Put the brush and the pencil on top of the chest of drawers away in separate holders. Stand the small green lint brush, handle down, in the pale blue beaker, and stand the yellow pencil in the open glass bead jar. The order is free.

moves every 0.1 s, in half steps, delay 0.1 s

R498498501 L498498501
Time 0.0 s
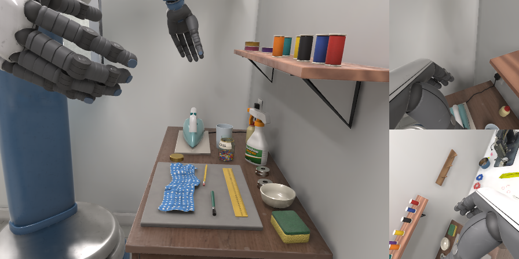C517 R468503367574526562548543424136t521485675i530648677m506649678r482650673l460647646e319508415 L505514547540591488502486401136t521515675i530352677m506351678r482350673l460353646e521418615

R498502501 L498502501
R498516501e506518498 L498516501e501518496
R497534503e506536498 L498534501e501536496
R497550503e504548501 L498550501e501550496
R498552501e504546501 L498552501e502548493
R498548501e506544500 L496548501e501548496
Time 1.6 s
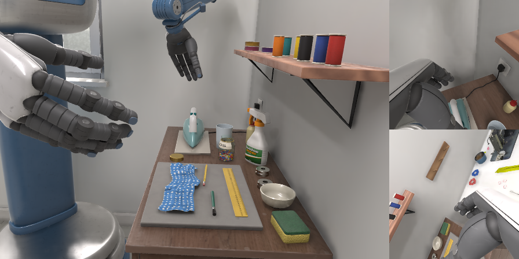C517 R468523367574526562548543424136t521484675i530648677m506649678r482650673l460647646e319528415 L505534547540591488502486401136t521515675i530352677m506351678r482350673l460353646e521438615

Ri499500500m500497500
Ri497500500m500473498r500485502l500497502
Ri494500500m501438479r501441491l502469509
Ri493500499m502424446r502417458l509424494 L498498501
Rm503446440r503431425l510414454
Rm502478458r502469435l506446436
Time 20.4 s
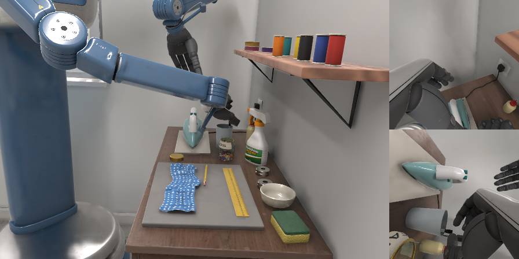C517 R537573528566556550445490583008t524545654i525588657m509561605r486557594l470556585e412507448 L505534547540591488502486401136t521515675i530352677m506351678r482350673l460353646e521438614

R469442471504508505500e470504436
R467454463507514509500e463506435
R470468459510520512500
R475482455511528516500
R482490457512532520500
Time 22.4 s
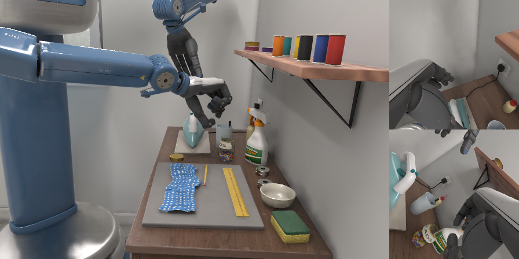C517 R521567486550586510554460574008t524545654i525588657m509561605r486557594l470556585e378510407 L505534547540591488502486401136t521515675i530352677m506351678r482350673l460353646e521438614

R488518456510534520500
R487520454510534520500
R489522453510536520500
R487524454510536520500
R488526456508536521500
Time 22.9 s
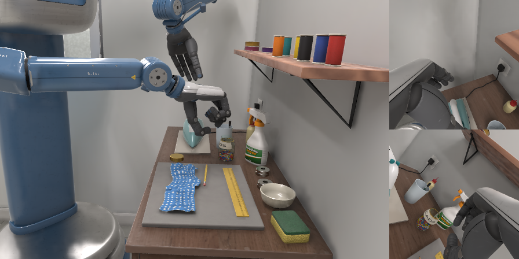C517 R518572474537593507579465550008t524545654i525588657m509561605r486557594l470556585e370521416 L505534547540591488502486401136t521515675i530352677m506351678r482350673l460353646e521438614

R488526456508534521500
R490526457510534520500
R490530455510534522500
R488534456510534522500
R488534456508534521500
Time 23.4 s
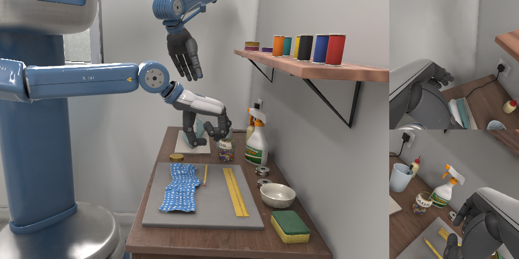C517 R515580463521598508595478521008t524545654i525588657m509561605r486557594l470556585e367527424 L505534547540591488502486401136t521515675i530352677m506351678r482350673l460353646e521438614

R488534458508534521500
R489530461507530519500
R491524469506524515500
R492518477503516510500
R494510487502510506500
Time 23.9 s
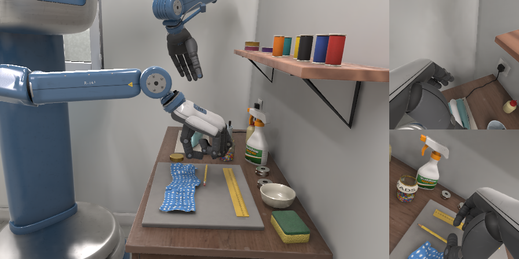C517 R513587454509599511600492497008t524545654i525588657m509561605r486557594l470556585e368529429 L505534547540591488502486401136t521515675i530352677m506351678r482350673l460353646e521438614

R496502495
hold
hold
R498498501500500500500
hold
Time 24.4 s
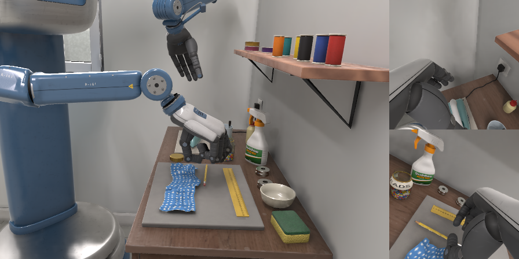C517 R512589452506599512600494492008t524545654i525588657m509561605r486557594l470556585e368530430 L505534547540591488502486401136t521515675i530352677m506351678r482350673l460353646e521438614

R498504501
R498510501
R498524501
R501534502
R499538502
R498536501
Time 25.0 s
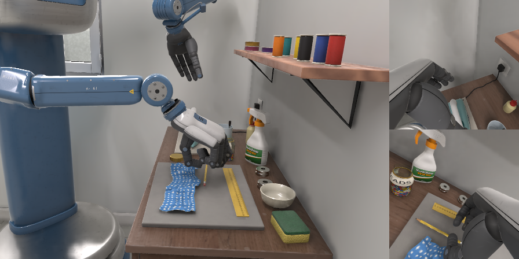C517 R513595452506599512600495493008t524545654i525588657m509561605r486557594l470556585e369530432 L505534547540591488502486401136t521515675i530352677m506351678r482350673l460353646e521438614

R498528499
R496520499
R496512501
R496508501
R498504501
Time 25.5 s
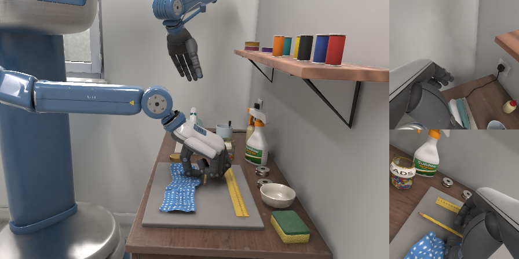C517 R513601452506599512600495492008t524546654i525588657m509561605r486557594l470556585e369531433 L505534547540591488502486401136t521515675i530352677m506351678r482350673l460353646e521438614

hold
Rt500499501
hold
Rt500499502
hold
R496500501
R496498501t500501501i500497500
Rt500504501i501495500
Rt500504500i501495500
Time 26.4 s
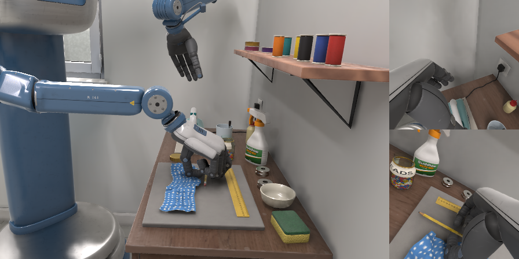C517 R513601452506599512600495492006t524547655i525587657m509561605r486557594l470556585e369531433 L505534547540591488502486401136t521515675i530352677m506351678r482350673l460353646e521438614

Rt500504500i501495500
Rt500503500i500495500
Ri500495500
Rt500503500i500495500
Rt500503500i501494500
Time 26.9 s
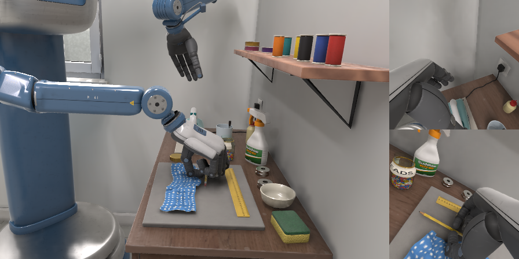C517 R513601452506599512600495492000t524552654i526579657m509561605r486557594l470556585e369531433 L505534547540591488502486401136t521515675i530352677m506351678r482350673l460353646e521438614

Rt500504500i501494499
Rt500504500i500500499
Rt500499500i500499499
Rt500501499i500497498m500500499r500500499l500500499
Rt500501499i500495498m500500496r500500496l501500496
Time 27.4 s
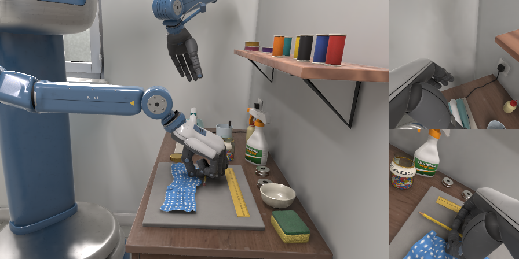C517 R513601452506599512600495492000t524555654i527576657m509562605r486557594l470556585e369531433 L505534547540591488502486401136t521515675i530352677m506351678r482350673l460353646e521438614

Rm500499495
R498496499i501496499m500500495r500500496l501501496
R498492499t501503499m500500496r500501496l500501497
R498482499m500501496l500501497
R498462501t500505498i500496498m500500496r499501497l500501497
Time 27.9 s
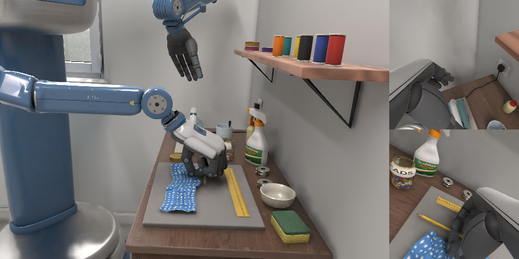C517 R513600452506599512600495492000t525554654i527574657m509562598r486558588l470557579e369531433 L505534547540591488502486401136t521515675i530352677m506351678r482350673l460353646e521438614

R498448501i500495498m500500496r499501496l500501497
R498440501t501506497i501494497m500500496l500501497
R498450499m500501496r500501496l500501497
R498468499
R498488501t501507497m500501497r500501497l500501498
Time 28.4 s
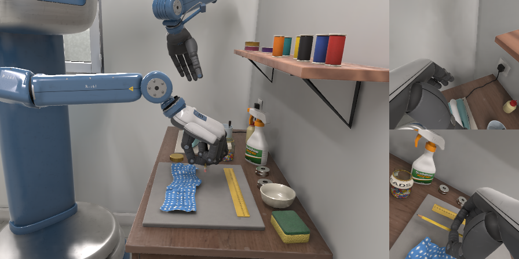C517 R513589452507599512600494492000t524555654i527574657m509562592r486559583l469558575e368530431 L505534547540591488502486401136t521515675i530352677m506351678r482350673l460353646e521438614

hold
Rm500501498r500502498l500500499
hold
hold
R498498501
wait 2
R501494504498496499500
